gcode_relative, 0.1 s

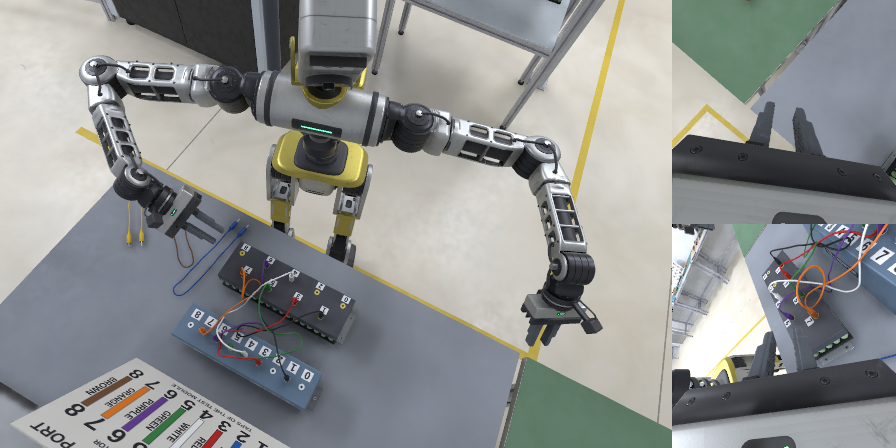R 358 -188 221, 14 82 -55, 74 -46 -49, 23. L 449 593 227, 49 12 -87, 24 -97 0, 26. Base. Camera 717 92 1102, -46 0 -89, -19 98 9

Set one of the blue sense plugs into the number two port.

T1 G91 G1 X-14.8 Y-2.4 Z0.0 A-3.0 B7.8 C-2.1 S25.7
